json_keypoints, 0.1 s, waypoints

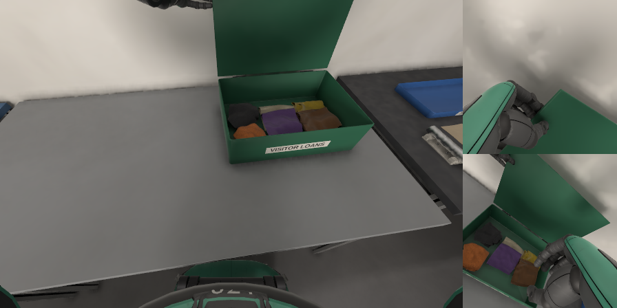R 503 -218 424, -15 -1 -99, 98 14 -15, 31, tips 15 24 124, 21 70 126, 4 70 125, -13 71 122, -28 73 109. L 763 36 362, 40 -88 -25, -91 -41 0, 0, tips 16 -41 122, 22 -55 124, 4 -56 124, -13 -57 122, -28 -56 109. Base. Head 0 46. Camera 140 -2 473, 59 0 -81, 0 -100 0
{"right": {"points": [520.7, -215.9, 542.6, 477.7, -221.1, 427.8, 527.6, -214.2, 420.1], "thumb": [15.0, 23.8, 124.0], "index": [20.8, 69.8, 125.6], "middle": [4.0, 69.9, 125.0], "ring": [-12.6, 70.8, 121.5], "little": [-27.8, 72.6, 108.7]}, "left": {"points": [714.5, 141.7, 391.7, 753.5, 31.6, 362.3, 771.7, 39.9, 362.3], "thumb": [15.7, -41.0, 122.3], "index": [21.6, -55.3, 124.3], "middle": [3.7, -56.4, 123.8], "ring": [-12.6, -56.6, 122.0], "little": [-27.8, -56.1, 109.0]}, "base": [0.0, 0.0, 0.000], "head": [0.001, 0.798]}

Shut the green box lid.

{"right": {"points": [520.4, -215.7, 543.9, 477.3, -220.3, 429.1, 527.6, -213.3, 421.4], "thumb": [15.1, 23.5, 124.1], "index": [20.8, 70.5, 125.8], "middle": [4.0, 69.6, 125.0], "ring": [-12.6, 71.2, 121.6], "little": [-27.8, 72.4, 108.7]}, "left": {"points": [663.3, 140.5, 384.1, 708.5, 31.6, 359.9, 726.3, 39.9, 363.7], "thumb": [18.9, -65.7, 110.5], "index": [19.3, -38.3, 117.2], "middle": [4.7, -50.4, 121.8], "ring": [-11.6, -52.4, 120.0], "little": [-27.9, -53.4, 109.0]}, "base": [-0.3, -0.5, 0.001], "head": [0.001, 0.786]}
